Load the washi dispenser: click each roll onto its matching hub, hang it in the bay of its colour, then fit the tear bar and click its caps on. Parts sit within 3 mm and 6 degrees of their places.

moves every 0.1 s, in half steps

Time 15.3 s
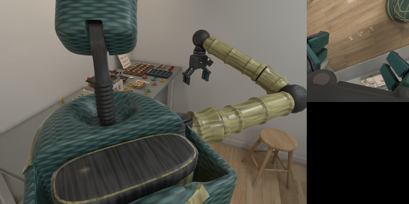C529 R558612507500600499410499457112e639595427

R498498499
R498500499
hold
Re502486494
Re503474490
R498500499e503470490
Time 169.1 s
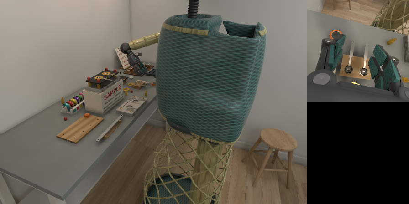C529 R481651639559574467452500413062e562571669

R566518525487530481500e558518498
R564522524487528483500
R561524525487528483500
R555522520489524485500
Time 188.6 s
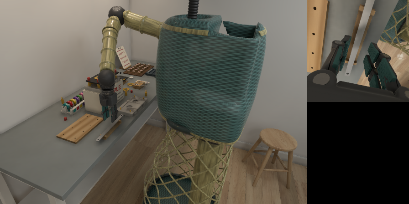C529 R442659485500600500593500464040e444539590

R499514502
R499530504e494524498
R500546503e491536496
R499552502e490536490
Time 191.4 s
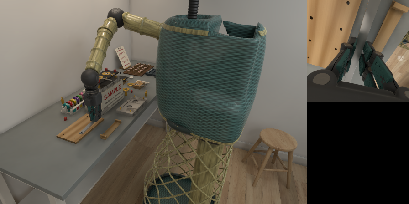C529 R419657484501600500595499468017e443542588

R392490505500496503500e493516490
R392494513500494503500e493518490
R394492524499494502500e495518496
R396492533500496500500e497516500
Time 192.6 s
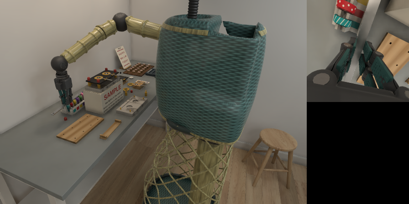C529 R371653522500600500596500473017e449549603

R522500605500504500500e546492573
R529506600501506498500e549500573
R534516589501506498500
R535524575500506500500
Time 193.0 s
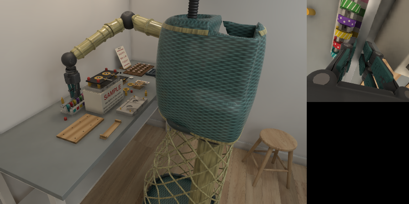C529 R377655544500600500595500469017e459548618

R533526556500504500500e532504541
R527526542e527514534
R518522526500502500500
R512518514
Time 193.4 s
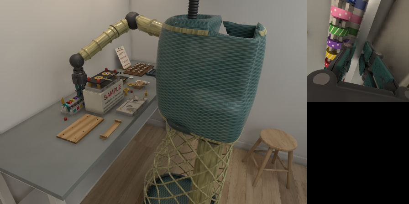C529 R383660554500600500594500467017e466550626

R506508505
hold
hold
hold
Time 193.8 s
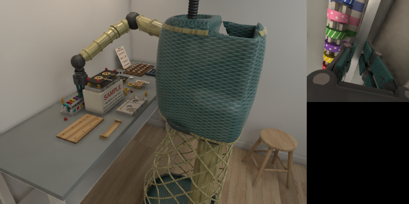C529 R383661555500600500594500467017e466550626

R499506502
R498514503
R499516502
R500516500
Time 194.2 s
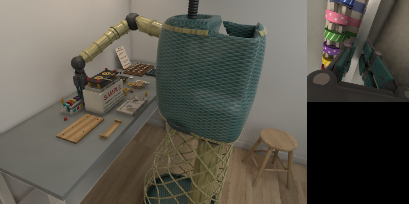C529 R383664555500600500594500466018e466552626

R500518500
R500518500
R500512500
hold
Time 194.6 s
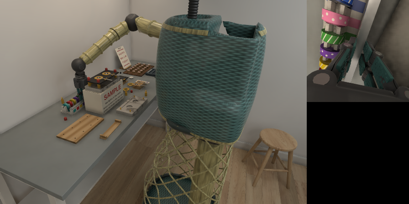C529 R383667555500600500594500466018e465553626

hold
R500502500500500500510
hold
hold
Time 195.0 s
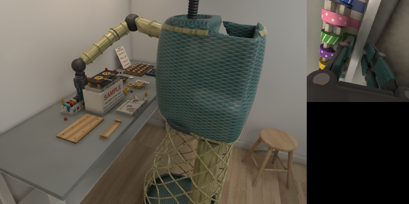C529 R383668555500600500594500466028e465553626

hold
R501496498
R501488498e502498501
R500478500e503492502
R500468503e506484505
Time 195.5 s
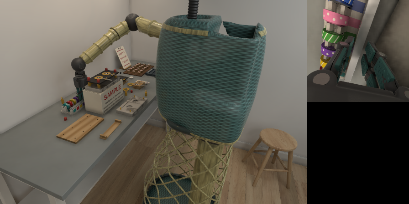C529 R383665555500600500594500467028e465552626

R503460512e515482513
R507456528500502500500
R512464548500506500500
R516480566501510498500e542486538
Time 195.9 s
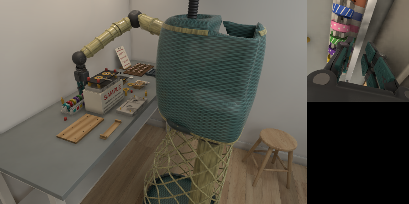C529 R385657562499600500593501465028e471547630

R518492580501514498500e547500544
R520496589500516500500
R522498595500516500500
R525500598500516500500e559500545
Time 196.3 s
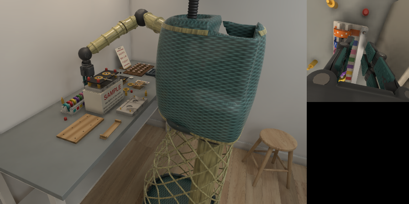C529 R389655581500600500589500454028e482546640

R524500599500518500500e559508545
R523500601500518500500e557508541
R522500603500518500500e557500537
R525500602501518498500e555500533
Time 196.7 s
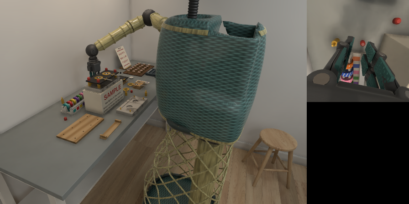C529 R395656603499600500582500443028e495547649

R523498601501518498500e552504530
R523500601500518500500e555504530
R525500602500520500500e550508527
R525498602500520500500e550504524
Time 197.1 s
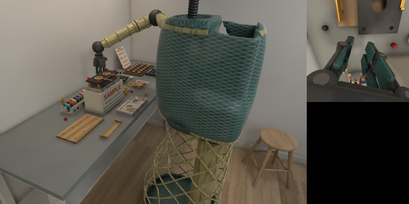C529 R400656626500600500573500431028e507549656

R524500599500518500500e546506521
R521498600503516500500e543508519
R523500601503518500500e535510516
R526500600500518500500e538508515
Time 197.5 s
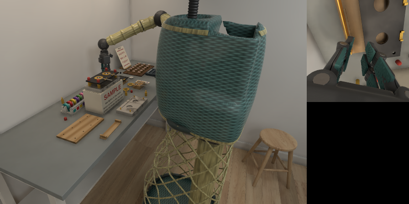C529 R405656648500600500563500422028e516550660

R526500600500518500500e532510514
R525498602500518500500e529510511
R523498601500518500500e523510509
R523498601503518500500e521512508
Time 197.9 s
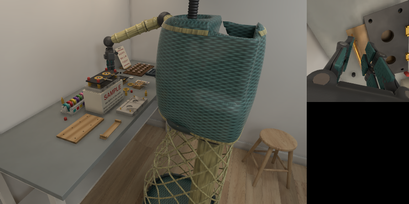C529 R411656671500600499551499414028e523553663

R523502598503518500500
R524508599502516501500
R522512595502514501508
R522520588501512498500e499524502
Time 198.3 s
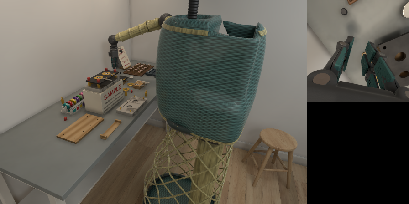C529 R416657693500600499540500408034e526556664

R519524573501510498500e494528501
R514526559502506501500e494526501
R509522541502504501500
R508516526
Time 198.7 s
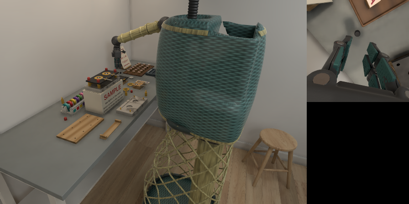C529 R420663707500600499535499406036e524561664

R503508512
hold
R500500500
hold
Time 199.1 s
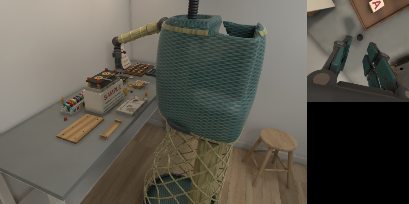C529 R420664709500600500535500406036e524562663

hold
R500514497
R500530497
R500544497
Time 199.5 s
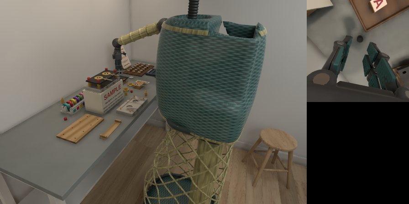C529 R420669709500600500535500406036e523564663

R500546497
R500538497
R501526498
R501512498
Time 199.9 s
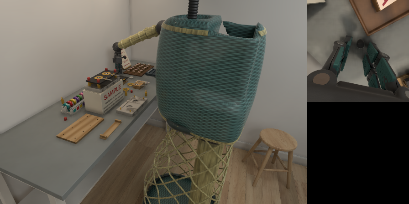C529 R421677709500600500535500406036e520567663

Re503508502
hold
R501498498500500500471
hold
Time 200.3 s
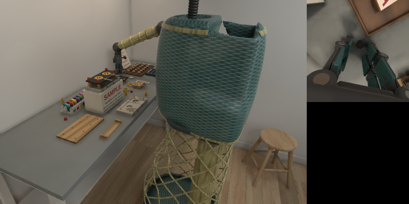C529 R421677709500600500535500406024e521568663

hold
hold
R498498499
hold
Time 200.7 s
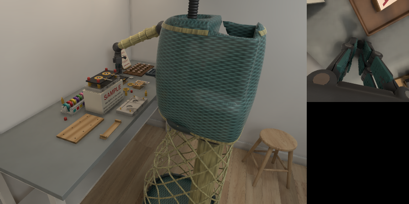C529 R420677709500600500535500406015e520568663

hold
hold
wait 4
R501490498
R500480497
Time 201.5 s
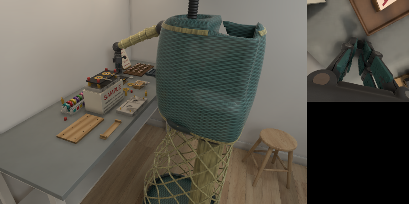C529 R420676709500600500535500406015e521568663

R499468492
R497458483
R494448474500498500500
R492444460500496500500e516470505
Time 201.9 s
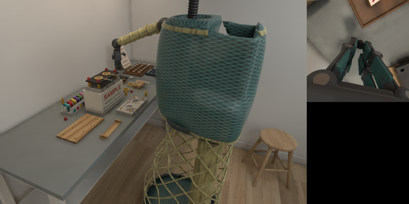C529 R420666705500600500536500407015e523562663

R486452441500492500500e512474504
R484468424500488500500e509476501
R482480413500484500500e503478500
R479488406498482499500e500484497
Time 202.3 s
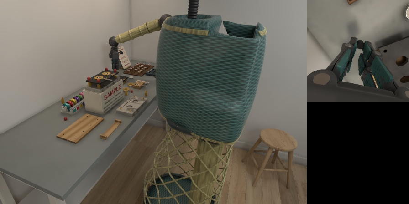C529 R416660688499600501545501411015e526557664

R479494400498482499500e491488496
R477496399498480499500e485488494
R477496396500480500500e480490493
R477498396500480500500e479492492
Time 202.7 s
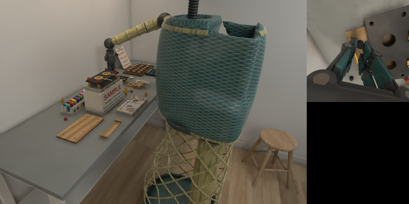C529 R411659666500600501558501418015e523554663

R478498397498480499500
R478498397498480499500
R478498397500480500500e468488486
R477496396500480500500e468494486
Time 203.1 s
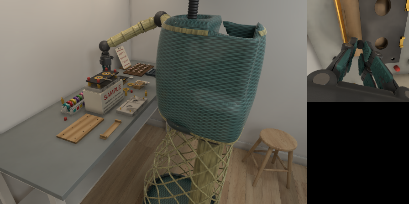C529 R406659643500600501570500428015e516551660

R478496397500482500500e460494483
R478498397500480500500e455492480
R478498397498480499500e452494477
R478498397498480499500e455494477
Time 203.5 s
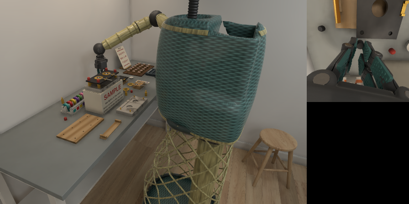C529 R401659621501600500580500440015e506550656

R477498396499480502500e450494473
R477498396499480502500e451494472
R478498397500480500500e446496468
R480498399500482500500e448496467
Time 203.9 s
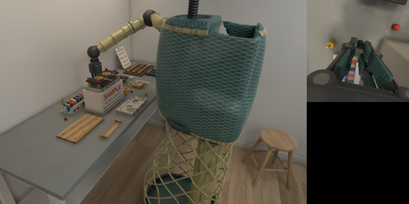C529 R396658598500600500588500452015e495548649

R480498401500482500500e447496464
R482498410500482500500e449502465
R484498424498484499500
R488500439498488499500
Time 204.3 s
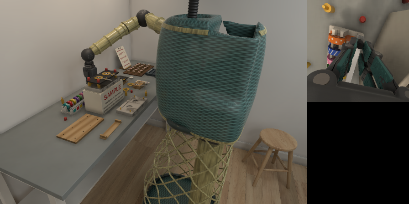C529 R392658580500600500593500464015e483548642

R491500459499492502500
R494498474499496502500
R498498486
hold
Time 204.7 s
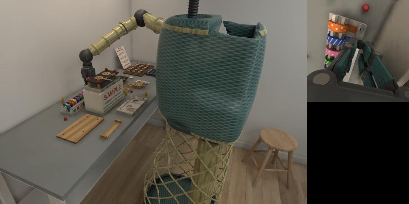C529 R391658575500600500594500466015e480547638

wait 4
R500502500
hold
hold
hold
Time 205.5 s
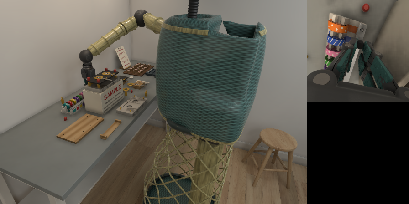C529 R391659575500600500594500466015e479547638

R505504514e510510510
R510512527
R509518529
R506518522
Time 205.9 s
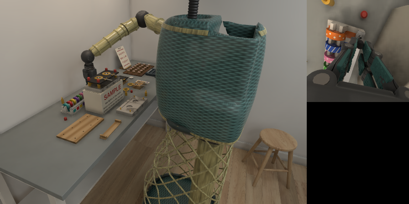C529 R392661580500600500594500466015e482549641

R503520510
R502522501
R500522500
R500522500e496516499
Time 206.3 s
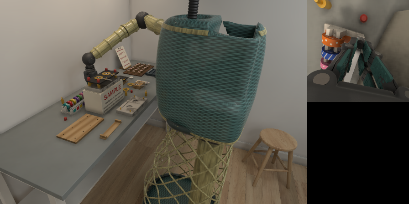C529 R393665581500600500594500466015e482551641

R500526500e494518498
R500532500e496520499
R500534500e497520500
Re499518502
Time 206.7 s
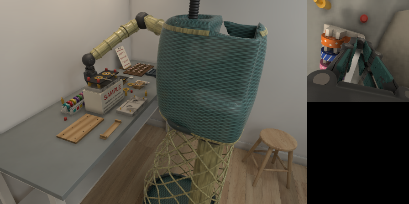C529 R392666581500600501594501466015e481552640

hold
hold
R502520501
R502512501
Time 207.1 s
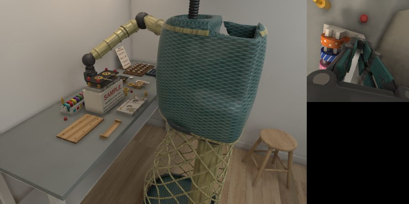C529 R392666581500600501594500466015e481552640

R502502501
R502496501
hold
R500494500
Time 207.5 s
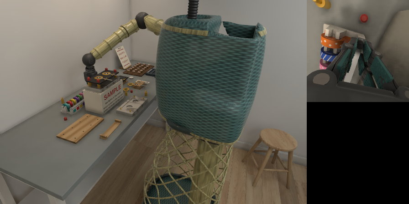C529 R392666581500600500594500466015e482552641

hold
hold
R500494500502500501511
Re500502500
hold
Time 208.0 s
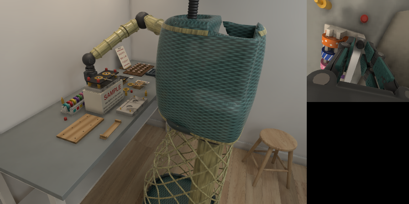C529 R392665581499600500594501466026e482551641

hold
R500498500
R501490498
R501480498
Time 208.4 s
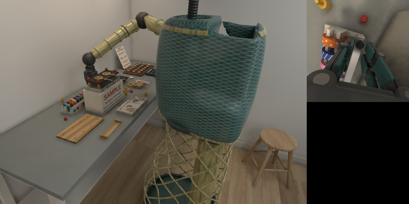C529 R393665581499600500594501466026e482551641

R500472500
R497466510e511490508
R494462528
R491470546
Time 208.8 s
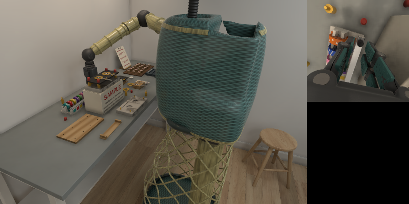C529 R392657584499600500594501466026e485548643

R488484563
R485496575e523508516
R482500586e524512518
R483500591e520516517
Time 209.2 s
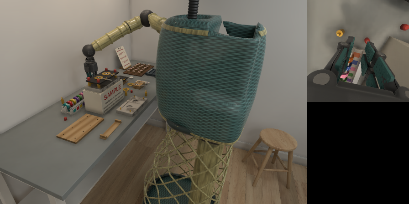C529 R389656600500600500594500466026e490549646

R481498595e518516516
R481504597
R479508596
R481514590500500500510
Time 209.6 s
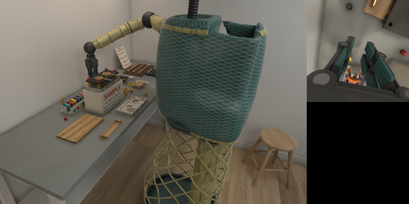C529 R385656621500600500594500466026e493552649

R483520584e504526505
R486524574e502528504
R488524558e497522500
R491520540e494516498
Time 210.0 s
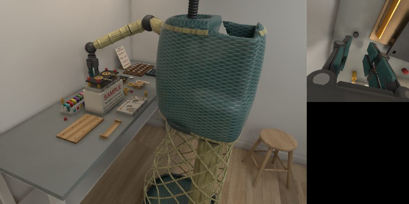C529 R382661638500600499594500466036e493557650

R494516525e496516499
R496510512
hold
hold
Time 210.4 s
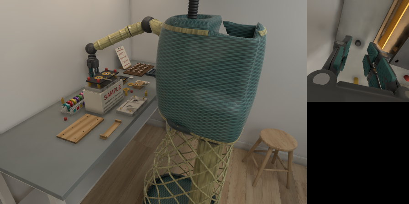C529 R381664642500600500594500466036e493560649

R501498498
hold
hold
R500514497
R500532497
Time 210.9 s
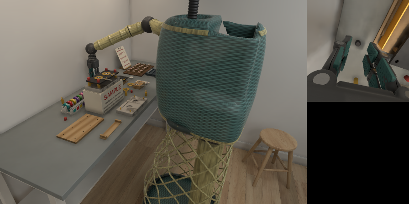C529 R381665642500600500594500466036e492560649

R501544498
R500548500
R500540500e491524496
R500528500e498520499
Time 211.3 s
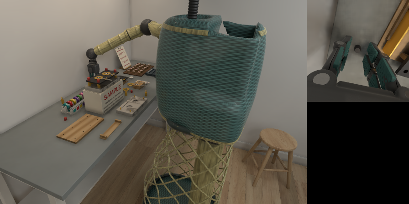C529 R381675642500600500594500466036e490565648

R500512500
hold
hold
R500500497501500498471
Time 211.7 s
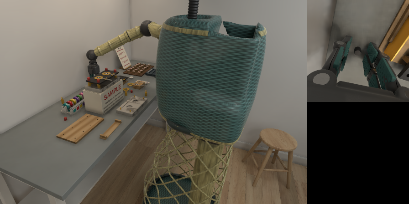C529 R381676642500600500594500466036e490566648

hold
hold
hold
hold
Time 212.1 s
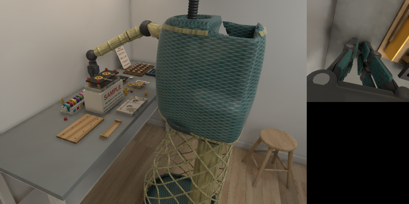C529 R381677642500600500594500466011e490566648

hold
hold
R501498498
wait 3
R498492499
R500480497
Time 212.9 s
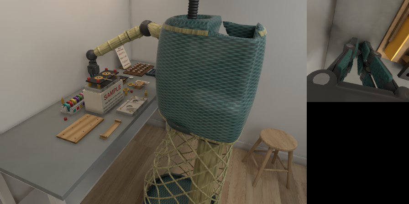C529 R381676642500600500594500466011e490566648

R501464491
R500452483
R496440468e506472502
R497438450
